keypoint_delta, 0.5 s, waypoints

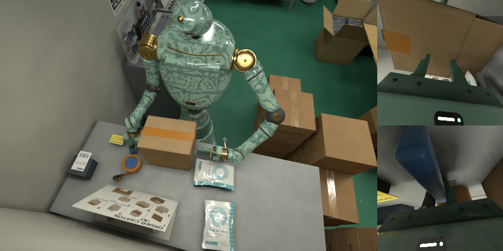R -366 1132 443, -12 82 -55, 98 0 -22, 22. L 41 1006 395, -99 -1 15, -1 100 -1, 50. Base. Camera 1148, -2 87 49, 100 2 0

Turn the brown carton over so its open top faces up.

R503490506465500508531500492 L501500499500501502500501502 B500500500
